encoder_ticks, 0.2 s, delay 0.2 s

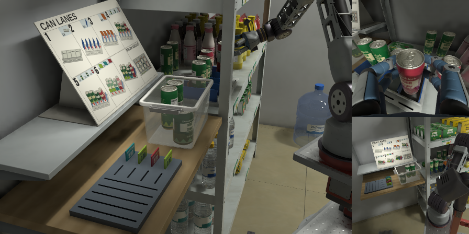R joints 122 34 100 -100 -71 139, 189 -630 160, 73 -59 -35, -62 -78 0, 48, tips 19 -32 146, 18 32 146, -18 32 146, -18 -32 146. Torso joints 351. Base. Camera 1387 407 600, -59 -68 -44, -75 66 -1
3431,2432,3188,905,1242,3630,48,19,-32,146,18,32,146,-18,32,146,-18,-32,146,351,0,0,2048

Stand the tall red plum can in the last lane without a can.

3392,2470,3145,930,1269,3640,34,19,-7,139,18,-2,134,-18,-2,134,-18,1,134,351,0,0,2048
